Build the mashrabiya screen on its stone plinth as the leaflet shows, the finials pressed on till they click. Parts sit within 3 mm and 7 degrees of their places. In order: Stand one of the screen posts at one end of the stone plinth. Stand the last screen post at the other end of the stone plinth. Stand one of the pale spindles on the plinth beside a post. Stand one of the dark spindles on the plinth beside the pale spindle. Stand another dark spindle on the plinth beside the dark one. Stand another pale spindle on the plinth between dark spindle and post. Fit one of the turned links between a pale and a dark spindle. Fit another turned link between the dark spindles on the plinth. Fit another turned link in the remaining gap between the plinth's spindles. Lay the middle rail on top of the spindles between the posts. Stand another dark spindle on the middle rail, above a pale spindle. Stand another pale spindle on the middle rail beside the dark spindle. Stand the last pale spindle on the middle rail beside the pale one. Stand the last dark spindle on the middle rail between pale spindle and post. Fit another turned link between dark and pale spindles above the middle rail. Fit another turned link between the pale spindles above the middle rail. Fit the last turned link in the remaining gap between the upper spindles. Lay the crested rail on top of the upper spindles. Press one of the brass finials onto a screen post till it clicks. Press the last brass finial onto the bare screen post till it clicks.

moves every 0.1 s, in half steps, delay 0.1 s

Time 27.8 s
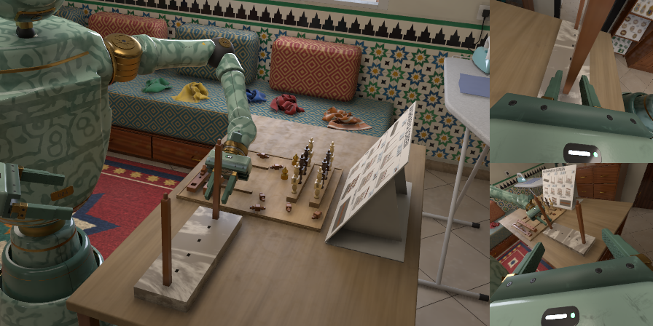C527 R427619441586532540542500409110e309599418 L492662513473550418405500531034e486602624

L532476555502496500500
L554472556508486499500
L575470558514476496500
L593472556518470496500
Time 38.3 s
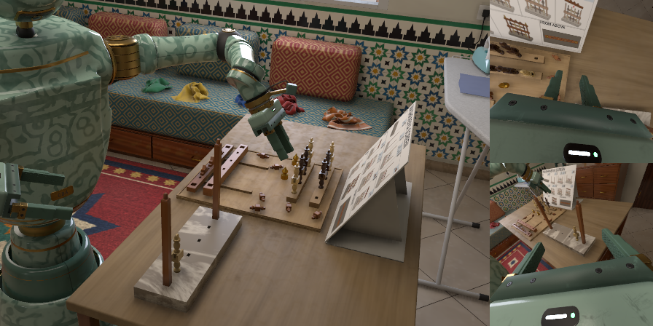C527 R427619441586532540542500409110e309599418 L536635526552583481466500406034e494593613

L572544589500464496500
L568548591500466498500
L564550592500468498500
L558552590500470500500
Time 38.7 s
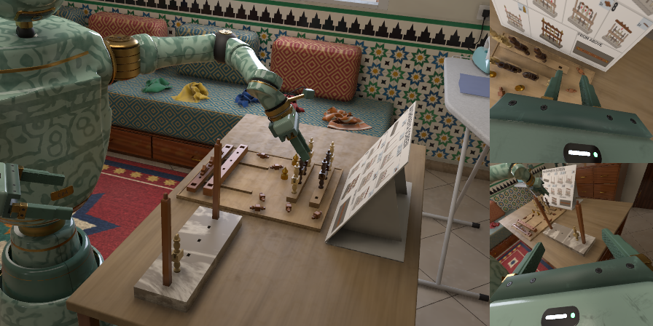C527 R427619441586532540542500409110e309599418 L549643542556582493488500401034e491596618

L549552583500472500500
L536544569500478500500
L524534550500486500500
L511520527500492500500
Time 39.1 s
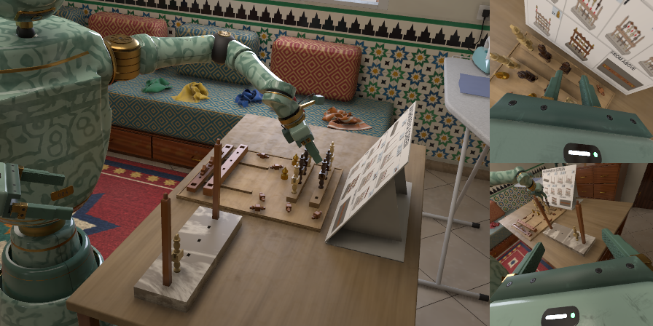C527 R427619441586532539542500409110e309599418 L560653559557582505509500400034e489597621

hold
hold
L500504502
hold
hold
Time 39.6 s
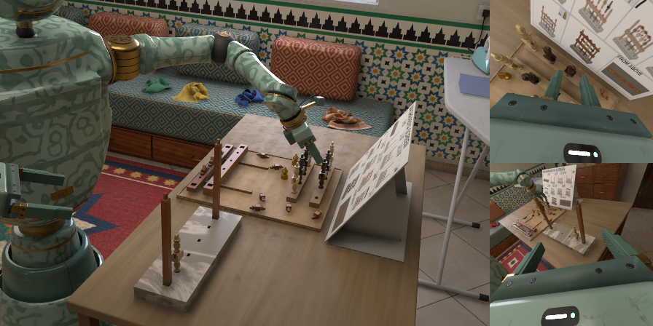C527 R427619441586532540542500409110e309599418 L561654561557582506511500401034e489598621

L502506502
hold
L500506502
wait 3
L515522506
L527540507498502500500
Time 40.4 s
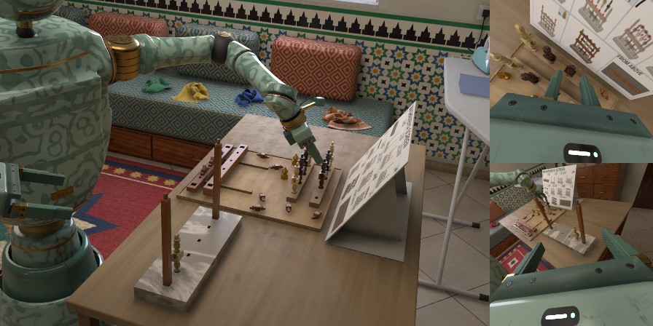C527 R427619441586532540542500409110e309599418 L561655561557582506511500401034e489598621

L529546507
L525538505
L515522504
hold
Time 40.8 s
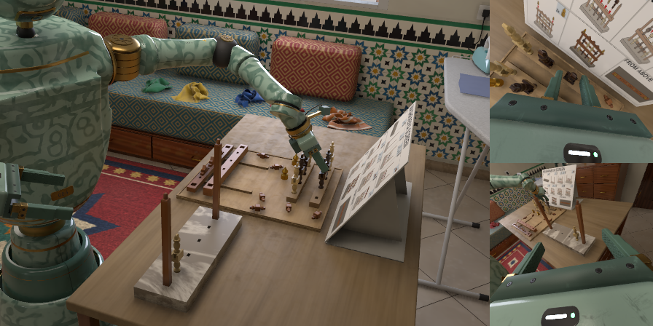C527 R427619441586532540542500409110e309599418 L566662562557582505511499401034e490600618

hold
hold
L502504502500500500466
hold
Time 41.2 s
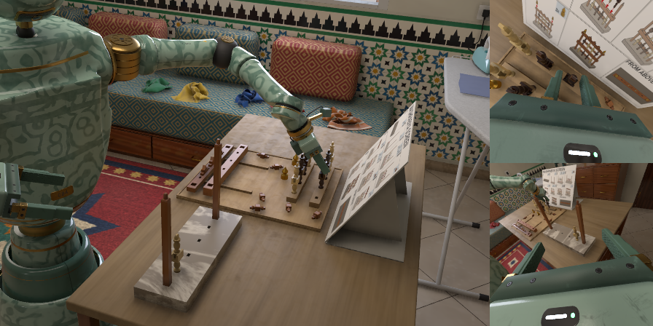C527 R427619441586532539542500409110e309599418 L566663562557582505511499401034e491600618

hold
hold
L500492502
L500472502500502500500
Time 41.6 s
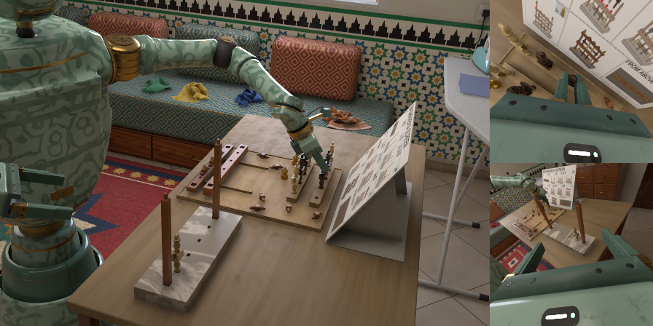C527 R427619441586532540542500409110e309599418 L567663562557582505511499401013e491600618

L495456494500514500500
L488452479500534502500
L480458466500550502500
L473468459500556500500
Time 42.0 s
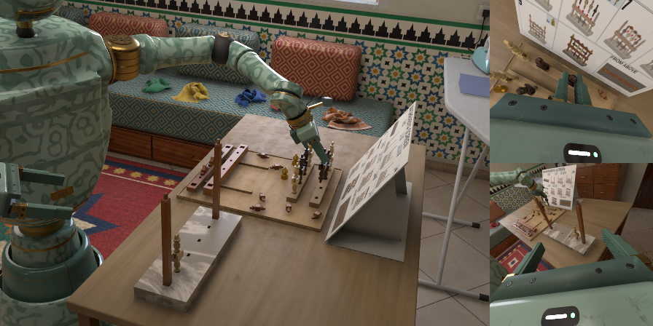C527 R427619441586532540542500409110e309599418 L565653559557582497495500400013e489598621

L469476453498556500500
L464482448498556502500
L457488442498556502500
L453492439498558500500
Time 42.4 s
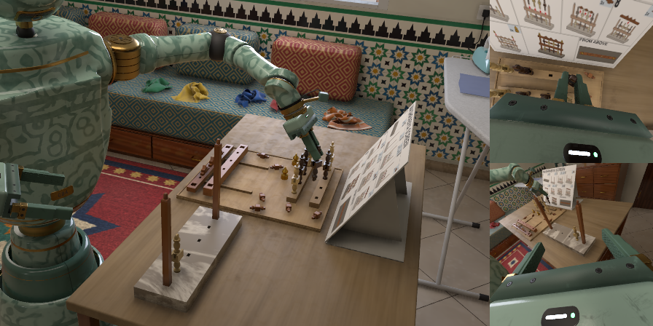C527 R427619441586532540542500409110e309599418 L558647548551582475456500410013e486596625

L449494437498558500500
L447496435500558500500
L446496433500558500500e530496461
L447498435498556502500
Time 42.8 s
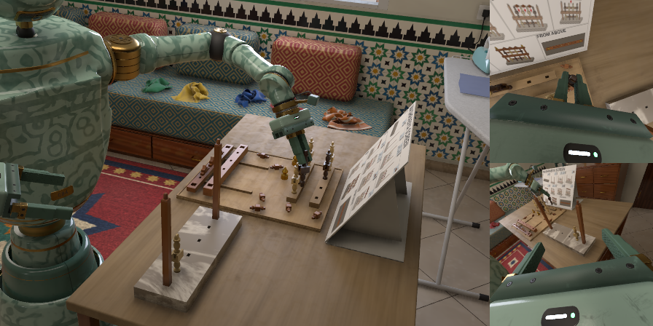C527 R427619441586532540542500409110e309599418 L547645534538582456424500435013e486596625

L445496438498556502500
L443502440498558502500
L443502442500558500500
L443504442500556500500
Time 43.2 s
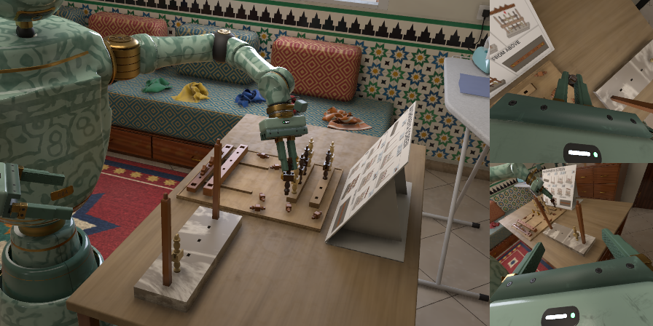C527 R427619441586532539542500409110e309599418 L535644521517582445404500471013e489596620

L442504444500556502500
L444506446498558502500
L444510450498558502500
L442512452500556500500
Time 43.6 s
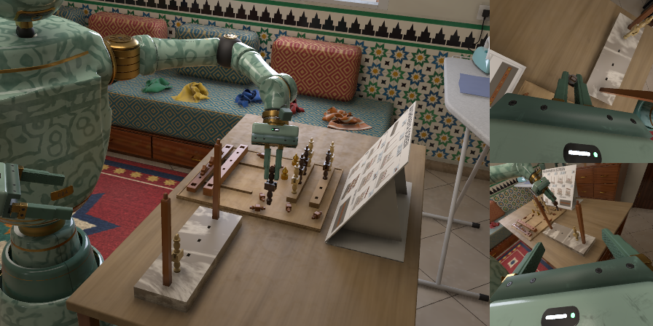C527 R427619441586532539542500409110e309599418 L523644508494582443401500511013e494597612

L440510452500556500500e534498406
L440510452500556500500e531496400
L443512454500556500500
L441514456498556500500
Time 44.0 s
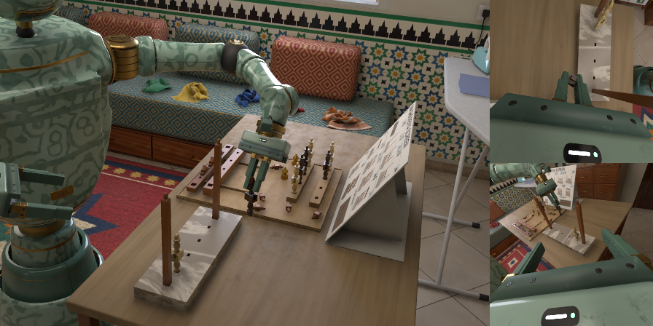C527 R427619441586532539542500409110e309599418 L512646499474582449411500545013e499598600

L439516456498556502500
L437518459500556500500
L435520459500556500500
L433520459500554500500
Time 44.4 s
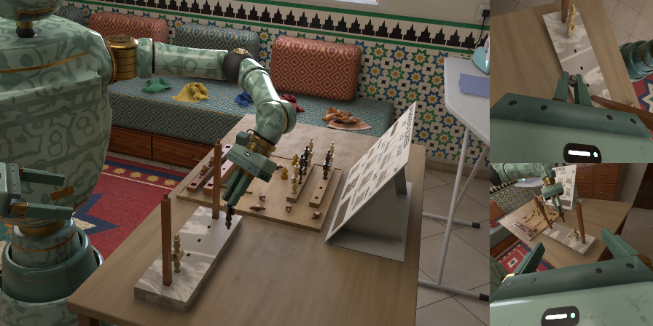C527 R427619441586532539542500409110e309599418 L498649488454582466440500580013e502599584

L431524457500554500500
L431524455498554500500
L437524461498548500500
L449520471498536500500
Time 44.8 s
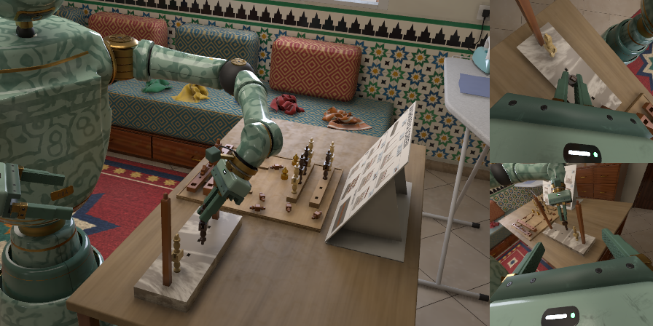C527 R427619441586532539542500409110e309599418 L485653479445582483471500596013e501600565

L466512486500522500500
L486506498
L496502502
hold
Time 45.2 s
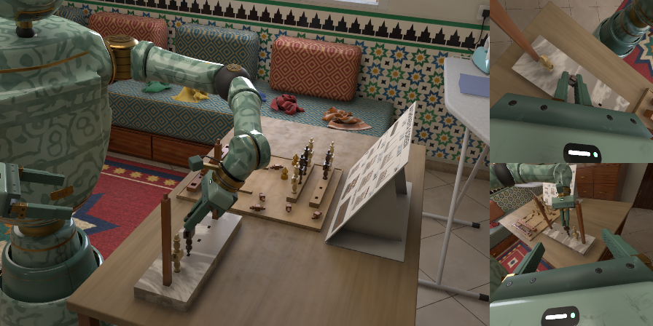C527 R427619441586532540542500409110e309599418 L478656474443582494489500599013e499601555

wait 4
L499500506
hold
hold
hold
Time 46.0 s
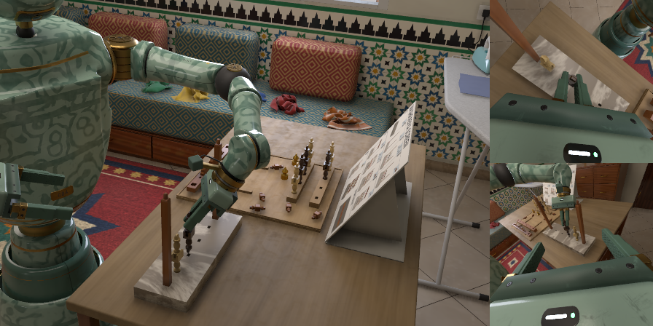C527 R427619441586532540542500409110e309599418 L477656474443582493488500599013e499601555

L499506506500508500500
L497510506500514498500
L498516504
L499518506
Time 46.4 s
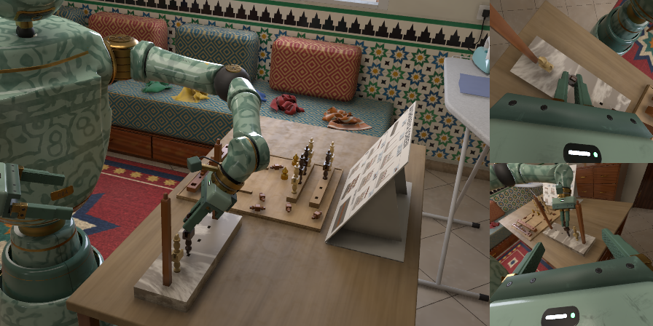C527 R427619441586532540542500409110e309599418 L477657475443582497494500600013e499601554

L499522506498502500500
L501522506
L498516504500500500500
L498508504
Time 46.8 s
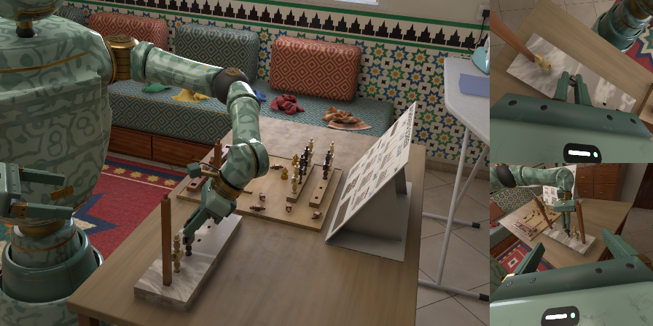C527 R427619441586532540542500409110e309599418 L477661475443582497495501600013e498603553

hold
hold
L498504504500500500521
hold
hold
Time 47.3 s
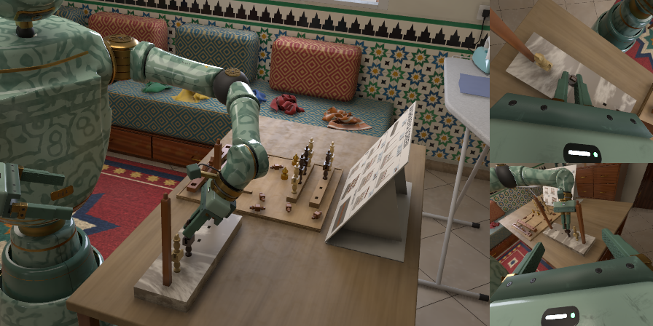C527 R427619441586532540542500409110e309599418 L477661475444583497495500600022e498603553

hold
L507490505
L519474506
L533460508500490500500
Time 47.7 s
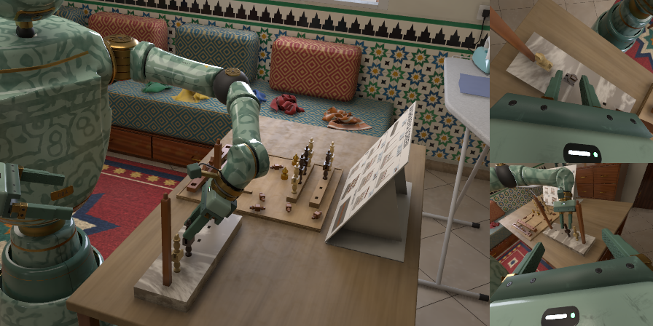C527 R427619441586532540542500409110e309599418 L478659475444583497495500600034e498603553

L542454514500474500500
L548454519500458500500
L549460523500448500500
L546466533500442502500
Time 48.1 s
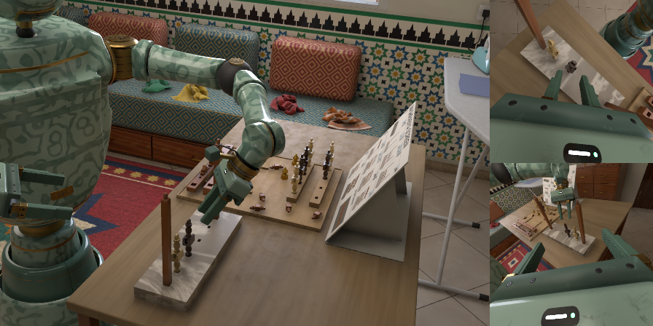C527 R427619441586532540542500409110e309599418 L486651476445583488479501598034e500598559

L545470545500442502500
L548472557500442500500e505486564
L549472565498442500500e500482570
L548474573498442500500
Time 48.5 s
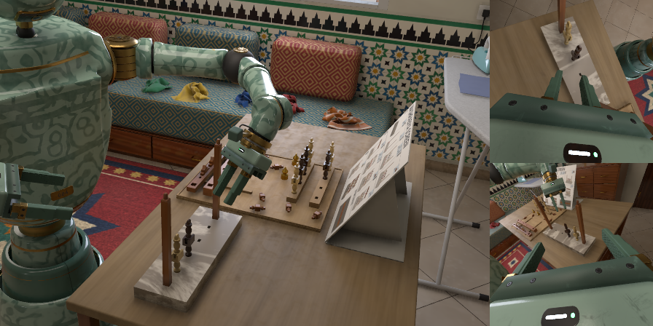C527 R427619441586532540542500409110e309599418 L496644484455583466441500580034e502597579

L551474579500442500500
L551474583500442500500
L552476585500444502500
L550480585500444502500
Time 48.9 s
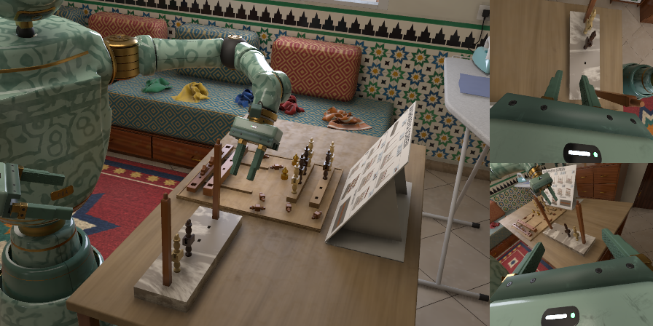C527 R427619441586532540542500409110e309599418 L506638500473582450413501549034e498595602

L550482585500442500500
L548486585500442500500
L548490585500444500500
L545494584500444500500
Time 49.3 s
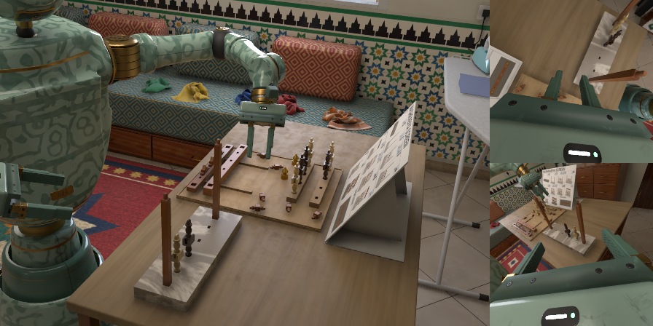C527 R427619441586532540542500409110e309599418 L517634519498582442400500504034e489594621

L543496582500442500500
L539500580500442500500
L537504580500442500500
L537508580500444500500
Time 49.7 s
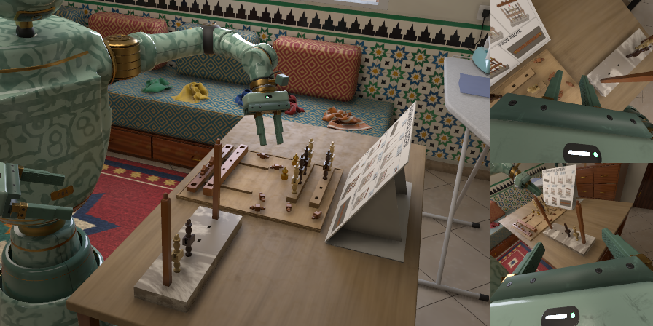C527 R427619441586532540542500409110e309599418 L526632536522581446407500463034e479594633

L537510580500444502500
L537514580502442502500e500506504
L535518581502442502500e504508498
L537522578500442500500
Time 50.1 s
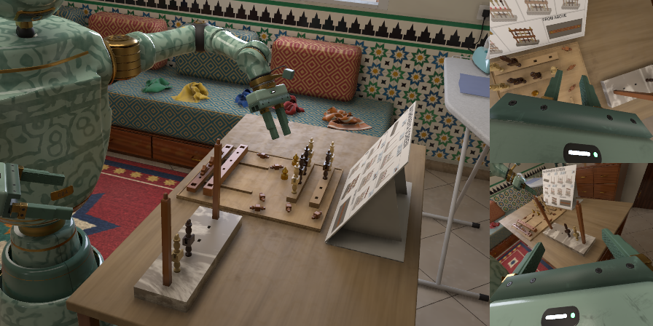C527 R427619441586532540542500409110e309599418 L533634552541582459430499428034e471595639

L537526578500442500500
L537534578502442500500
L538542574502442500500
L540554570500442500500
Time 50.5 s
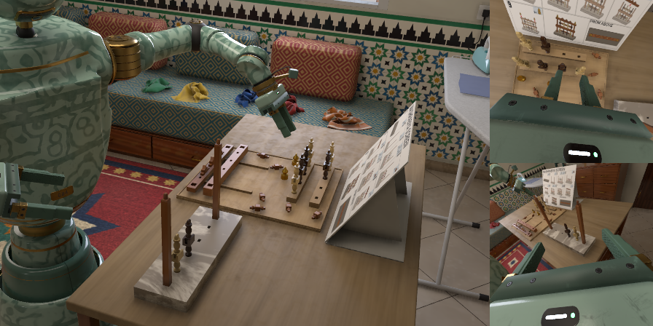C527 R427619441586532539542500409110e309599418 L541639567554582479466499406034e468595642

L541564566500444500500
L538564554500450500500
L530556539500462502500
L520540522502476502500
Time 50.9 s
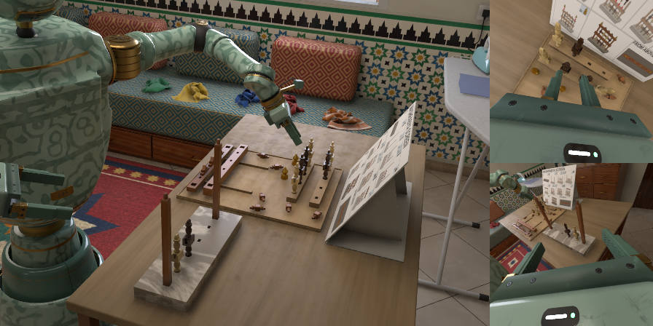C527 R427619441586532539542500409110e309599418 L548650579558582498500498400034e471595640

L509522511
L502510504500498500500
hold
L500504504500500500500
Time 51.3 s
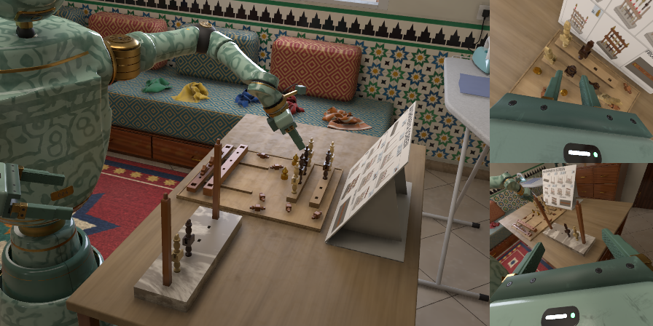C527 R427619441586532539542500409110e309599418 L550654581557582505511499401034e474595638

L502504502
hold
L506512503
L515522504
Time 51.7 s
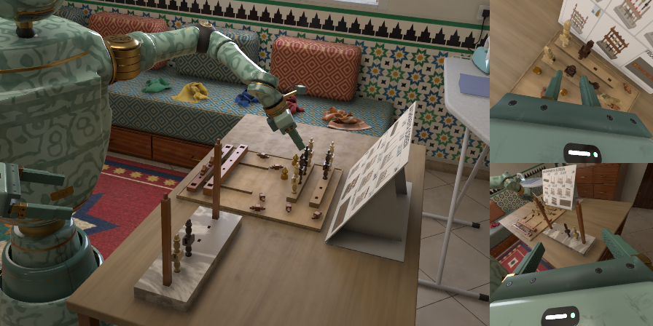C527 R427619441586532539542500409110e309599418 L550654581557582505511499401034e474595638

L520532502
L522536502
L521534504
L519530504
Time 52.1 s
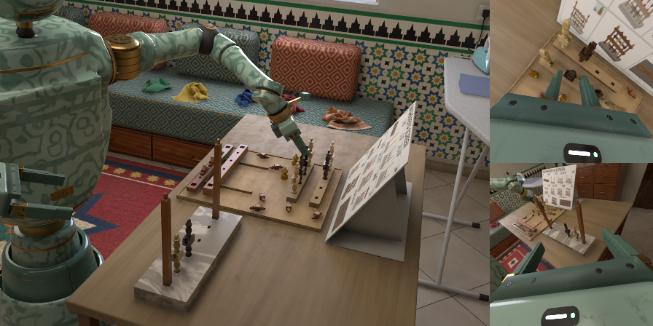C527 R427619441586532540542500409110e309599418 L554660581557582505511499401034e476596635

L515522504
hold
hold
hold
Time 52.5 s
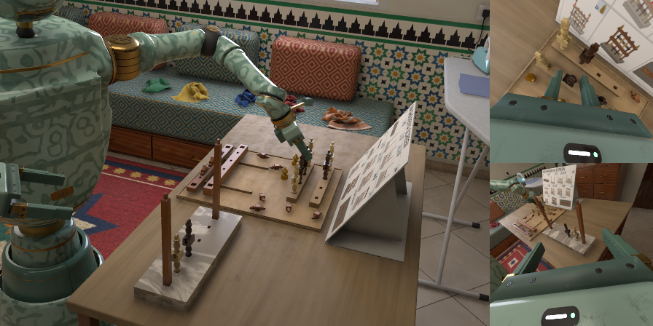C527 R427619441586532540542500409110e309599418 L556663581557582505511499401034e478596633

hold
hold
L502506502
hold
L502506502500500502500
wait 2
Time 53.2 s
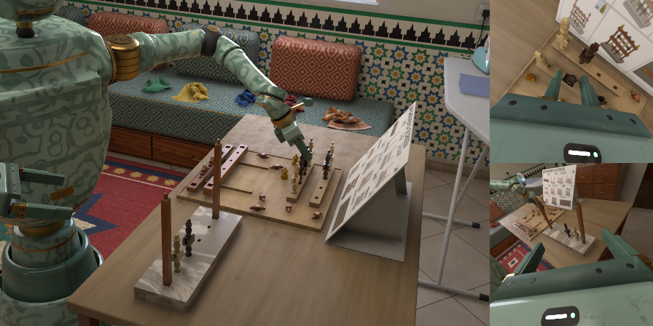C527 R427619441586532540542500409110e309599418 L556663581557582506511499401034e478596633

L502506504500500500466
hold
hold
hold
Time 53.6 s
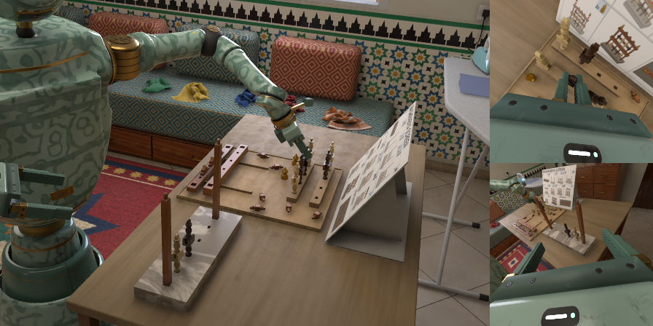C527 R427619441586532540542500409110e309599418 L556663581557582506511499401013e479596633

L502502502
L500482502500502500500
L496460500500506500500
L481442494500522500500
L466436488500538502500e477500525
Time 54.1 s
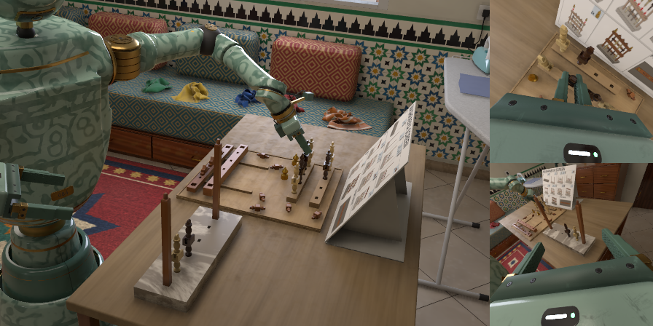C527 R427619441586532540542500409110e309599418 L556659581557582505509499400013e477596635

L458440480500550502500
L453446473500556502500
L452456465500558502500
L453464455498558500500
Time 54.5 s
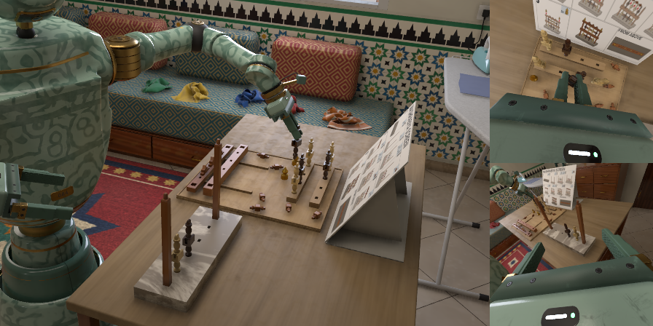C527 R427619441586532540542500409110e309599418 L546644575555582485472500404013e468596642

L456470446498558500500
L456474442500558502500
L455480439500560502500e532504480
L455482435498560502500
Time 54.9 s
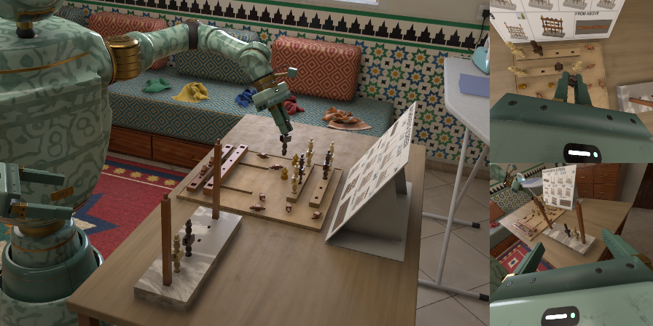C527 R427619441586532540542500409110e309599418 L536637564544582464437500423013e465595644

L456484432498558500500
L456488432498558500500
L458494430498558502500
L460496430498558502500
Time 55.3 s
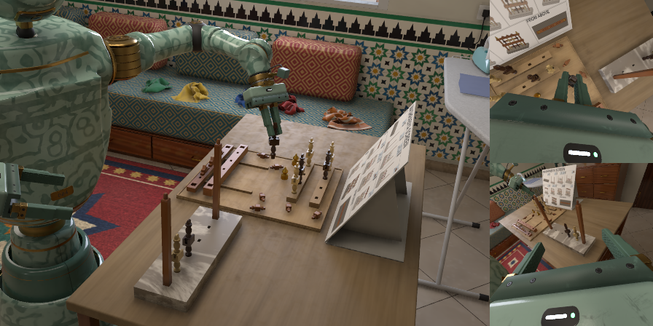C527 R427619441586532539542500409110e309599418 L528634551529582450413501450013e468595642

L462500430498558500500
L462502430498558500500
L464506427498558502500
L464510427498558502500
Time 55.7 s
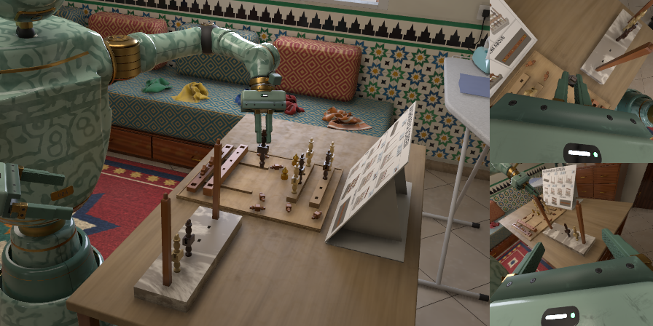C527 R427619441586532539542500409110e309599418 L519633534503581442400500495013e478595634

L466514427498556500500
L468516427498556500500e573496395
L468518429498556500500e570494386
L468518429498556500500
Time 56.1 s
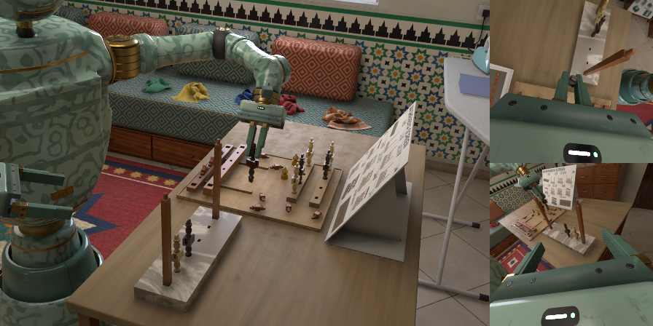C527 R427619441586532539542500409110e309599418 L512635520482581444405500530013e489595621

L466522431500556500500
L465524433500556500500
L461528438498556500500
L457532442498556500500
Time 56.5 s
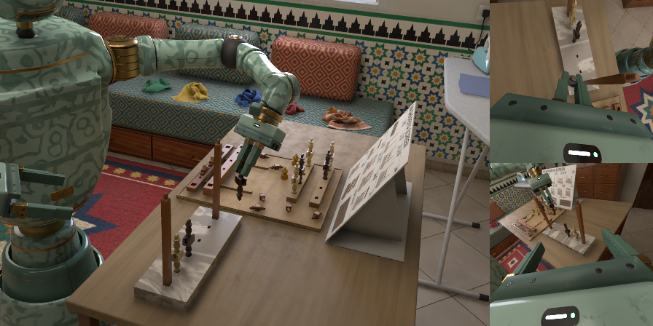C527 R427619441586532539542500409110e309599418 L505638504461581456425500566013e499595602

L452540451500556500500
L445546460500556498500
L438550469500554496500
L433550477500552496500
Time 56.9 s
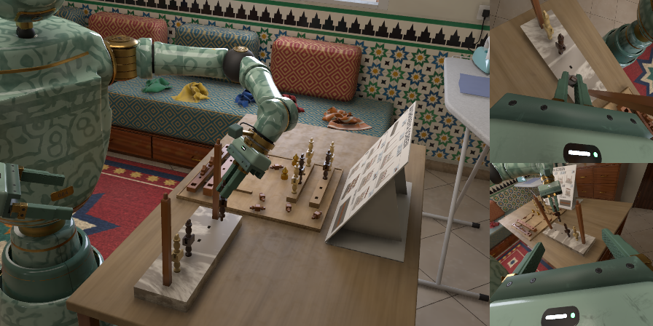C527 R427619441586532539542500409110e309599418 L495646493447581475457500590013e502597582

L442544486500542498500
L455534495500530500500
L476518501500516500500
hold
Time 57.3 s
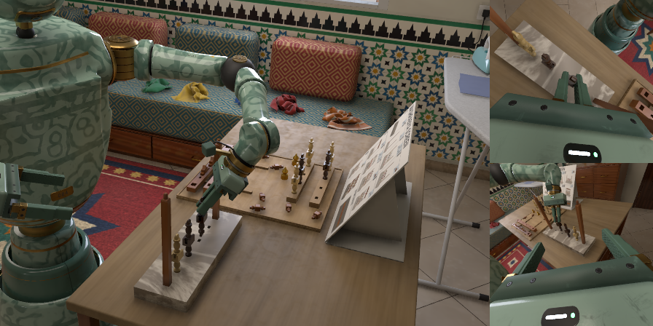C527 R427619441586532539542500409110e309599418 L482655489443582493488500599013e502600570

hold
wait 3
L498500504
hold
hold
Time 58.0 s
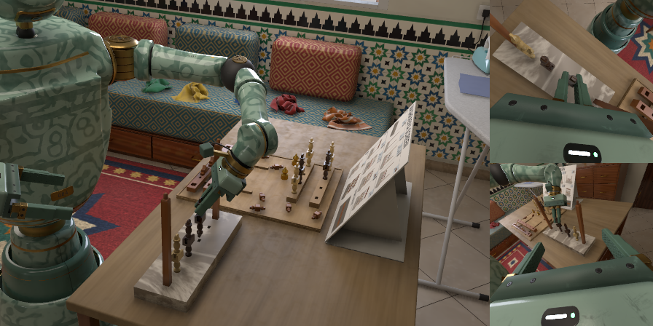C527 R427619441586532540542500409110e309599418 L482655489444582494489500599013e502600569

hold
L501508506500504500500
L499516506500506500500
L498520504500506498500
L500520504
